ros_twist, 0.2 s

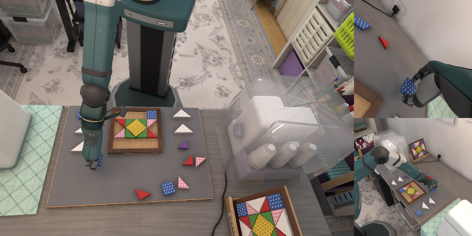R 709 46 74, 4 -13 -99, 97 24 1, 23, tips 15 20 124, 15 73 125, 7 44 69. Base. Camera 937 280 782, -56 -1 -83, -23 96 14

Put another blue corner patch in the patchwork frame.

twist: {linear: {x: -0.193, y: 0.109, z: -0.009}, angular: {x: 0.00, y: 0.01, z: 0.18}}
gripper: {position: 0.008}
thumb: {thumb_x: 0.000, thumb_y: 0.000, thumb_z: 0.000}
index: {index_x: 0.000, index_y: 0.000, index_z: 0.000}
middle: {middle_x: 0.000, middle_y: 0.000, middle_z: 0.000}
cmd_vel: {linear: {x: 0.000, y: 0.000}, angular: {z: 0.00}}
